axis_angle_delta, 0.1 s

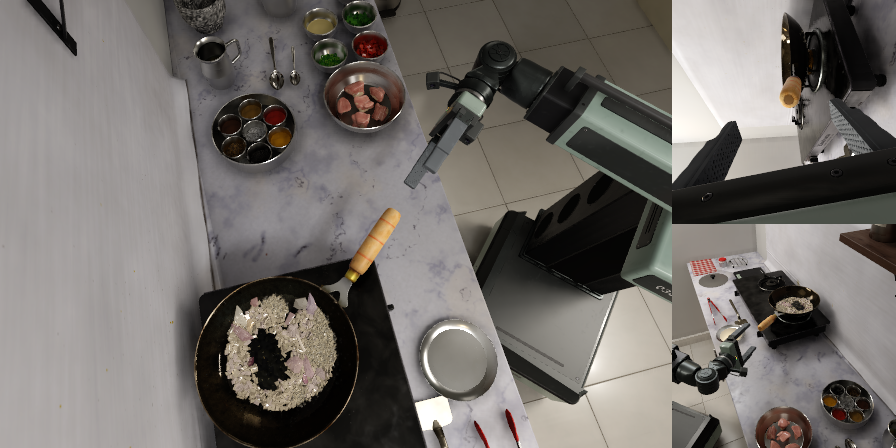R 242 -566 1055, 99 -5 -9, -10 -20 -97, 96. Camera 583 -528 1665, -28 -18 -94, -52 85 -1

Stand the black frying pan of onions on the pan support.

done
